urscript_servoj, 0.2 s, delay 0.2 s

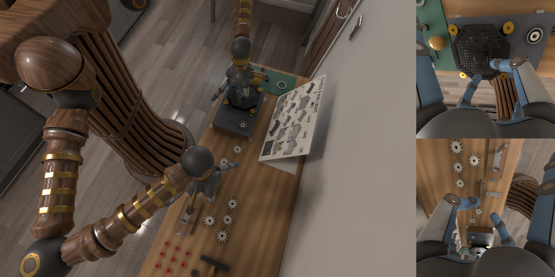R joints 80 85 -85 131 89 -97 -81, 494 -380 1137, 0 0 -100, -67 75 0, 40, tips 0 -30 179, 144 0 159, 0 30 179, -146 0 157. L joints 42 99 -107 125 -99 75 28, 563 144 1044, 10 7 -99, 55 -83 0, 36, tips 0 28 179, 146 0 158, 0 -28 179, -146 0 158. Torso joints 428. Base. Camera 564 -538 1938, -10 39 -91, 98 22 -2
servoj([1.3935, 1.4831, -1.4825, 2.2890, 1.5611, -1.6910, -1.4090]) # right
rq_move(202) # right
set_thumb([0.000, -0.030, 0.179]) # right
set_index([0.144, 0.000, 0.159]) # right
set_middle([0.000, 0.030, 0.179]) # right
set_ring([-0.146, 0.000, 0.157]) # right
servoj([0.7266, 1.7212, -1.8672, 2.1820, -1.7342, 1.3011, 0.4928]) # left
rq_move(208) # left
set_thumb([0.000, 0.028, 0.179]) # left
set_index([0.146, 0.000, 0.158]) # left
set_middle([0.000, -0.028, 0.179]) # left
set_ring([-0.146, 0.000, 0.158]) # left
set_torso([0.428])
set_base([0.000, 0.000, 0.0000])

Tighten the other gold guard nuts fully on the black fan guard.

servoj([1.3948, 1.4832, -1.4828, 2.2892, 1.5610, -1.6913, -1.4097]) # right
set_index([0.147, 0.000, 0.157]) # right
servoj([0.8300, 1.6327, -1.8035, 1.8499, -1.4211, 1.2939, 0.1719]) # left
set_base([0.000, 0.000, 0.0002])
